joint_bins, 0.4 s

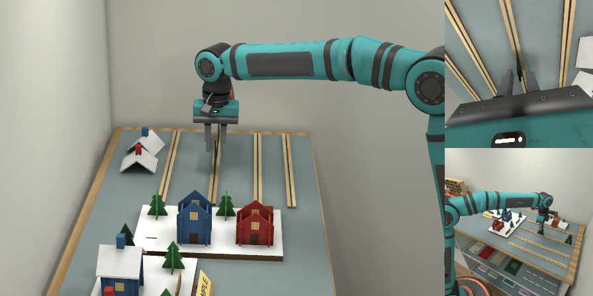R joints 47 13 90 0 77 58, 549 -532 83, 0 0 -100, 97 -26 0, 24. Base. Camera 916 1109 893, -21 -88 -44, -98 22 2

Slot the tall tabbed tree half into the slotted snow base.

128 128 128 128 128 128 4 128 128 128
